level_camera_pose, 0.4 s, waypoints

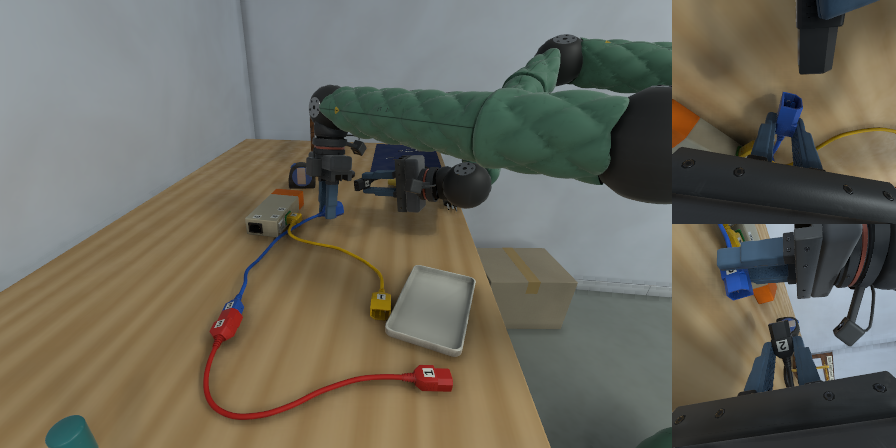R 71 275 738, -85 16 50, -11 -99 12, 23. L -21 317 679, -5 98 -19, 47 -15 -87, 20. Camera 351, 0 46 89, 100 1 0
R518569435415516550489401512023 L495579420495598481547485413020

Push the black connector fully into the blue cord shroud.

R515569431415512551490401507000 L498571419496598479567487426000
